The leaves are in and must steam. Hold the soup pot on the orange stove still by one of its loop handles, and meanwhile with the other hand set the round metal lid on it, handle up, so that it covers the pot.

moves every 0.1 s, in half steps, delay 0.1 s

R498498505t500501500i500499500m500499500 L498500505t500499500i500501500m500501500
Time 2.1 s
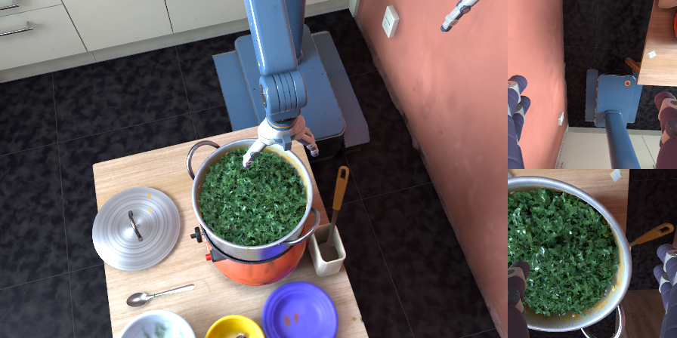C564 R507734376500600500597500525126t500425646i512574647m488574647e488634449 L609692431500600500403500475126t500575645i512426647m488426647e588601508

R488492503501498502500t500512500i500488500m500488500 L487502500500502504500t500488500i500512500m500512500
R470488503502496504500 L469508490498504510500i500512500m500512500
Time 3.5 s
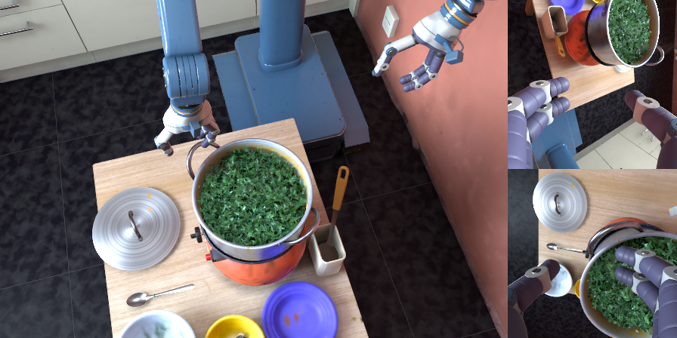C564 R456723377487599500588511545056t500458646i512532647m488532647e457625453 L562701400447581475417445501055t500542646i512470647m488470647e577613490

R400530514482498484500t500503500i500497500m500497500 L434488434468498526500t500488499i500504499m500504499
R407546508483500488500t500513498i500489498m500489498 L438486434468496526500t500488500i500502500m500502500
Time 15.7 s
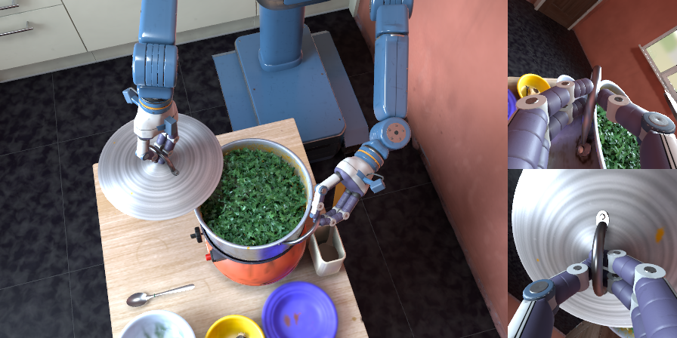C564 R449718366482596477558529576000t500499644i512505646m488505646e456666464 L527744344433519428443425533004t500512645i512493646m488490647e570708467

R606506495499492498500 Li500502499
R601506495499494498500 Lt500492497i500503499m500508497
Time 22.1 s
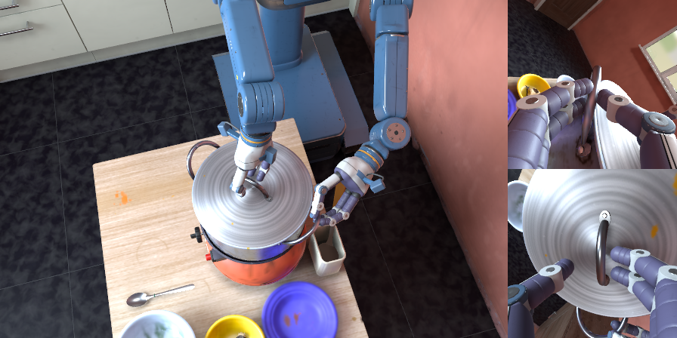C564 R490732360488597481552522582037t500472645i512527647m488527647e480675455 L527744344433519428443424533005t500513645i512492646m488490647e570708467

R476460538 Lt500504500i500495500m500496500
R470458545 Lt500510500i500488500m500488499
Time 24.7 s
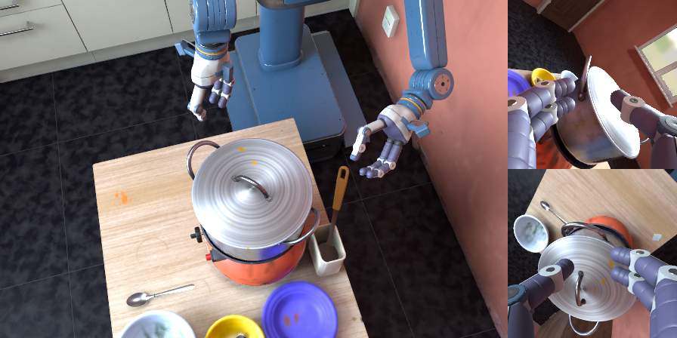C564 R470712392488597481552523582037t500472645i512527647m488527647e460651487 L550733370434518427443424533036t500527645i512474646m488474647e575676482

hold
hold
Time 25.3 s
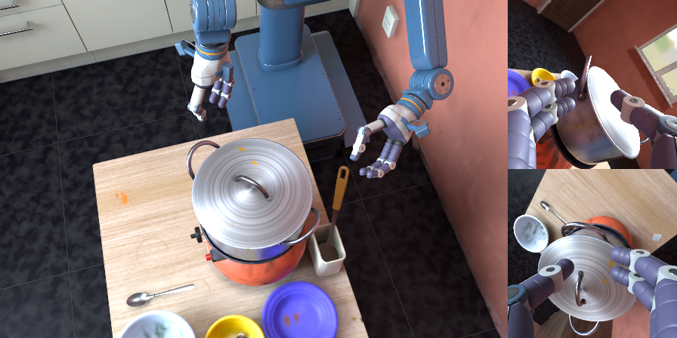C564 R470712392488597481552523582037t500472645i512527647m488527647e460651487 L550733370434518427443424533036t500527645i512474646m488474647e575676482

hold
hold
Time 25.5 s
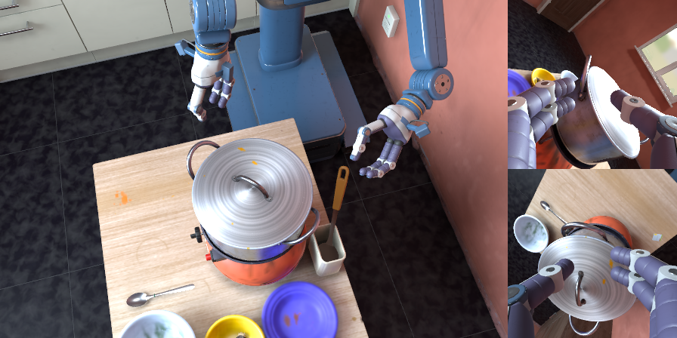C564 R470712392488597481552523582037t500472645i512527647m488527647e460651487 L550733370434518427443424533036t500527645i512474646m488474647e575676482

hold
hold
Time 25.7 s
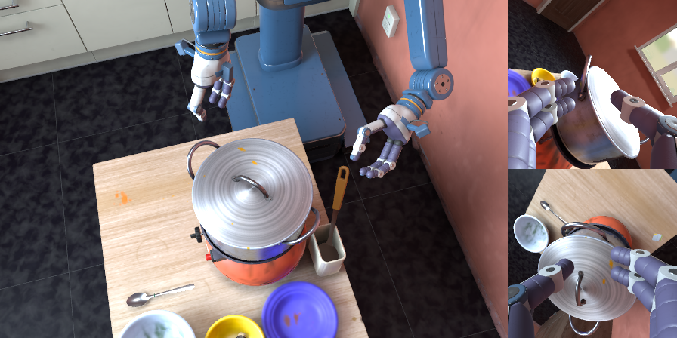C564 R470712392488597481552523582037t500472645i512527647m488527647e460651487 L550733370434518427443424533036t500527645i512474646m488474647e575676482

hold
hold
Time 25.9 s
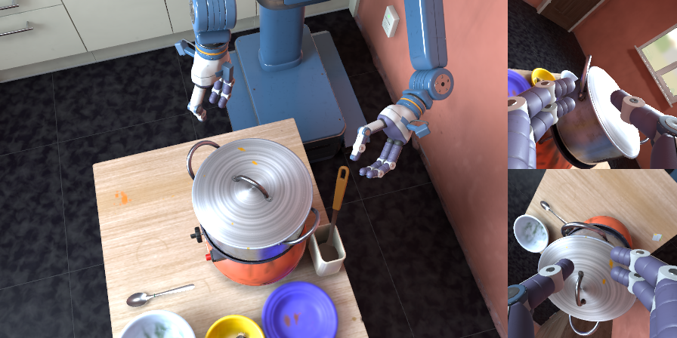C564 R470712392488597481552523582037t500472645i512527647m488527647e460651487 L550733370434518427443424533036t500527645i512474646m488474647e575676482

done
